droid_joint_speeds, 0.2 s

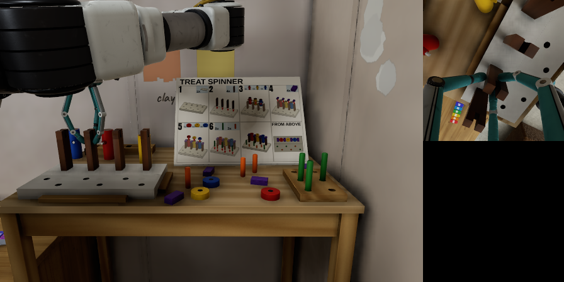R joints 107 36 -91 114 -79 91 75, 414 -44 110, 0 1 -100, -100 -6 0, 22, tips 0 -21 200, 14 7 200, -14 7 200. Torso joints 284. Camera -298 -439 287, 97 9 -24, 9 -100 -1

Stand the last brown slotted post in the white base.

[0.10, -0.01, 0.08, -0.03, 0.13, 0.10, -0.01, 0.79, 0.000, -0.038, 0.001, 0.045, 0.029, 0.002, -0.044, 0.029, 0.001, 0.000]
